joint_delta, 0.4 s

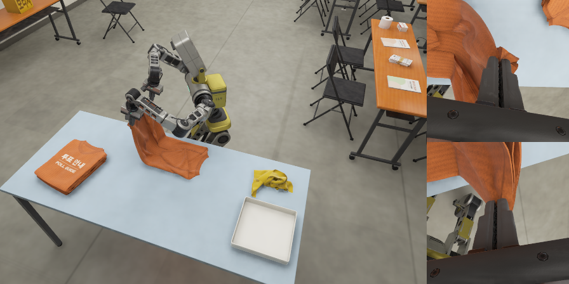R joints 130 -5 -89 78 -63 102 28, 359 78 330, 20 -14 -97, 80 -55 25, 2. L joints 112 50 -78 83 101 -105 -87, 491 271 330, 21 -13 -97, 80 -55 25, 2. Torso joints 353. Base. Camera 370 1542 1430, -18 -67 -72, -97 26 1

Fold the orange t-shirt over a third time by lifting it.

R527443531497532501564498 L506596527593527468509498 B500500500
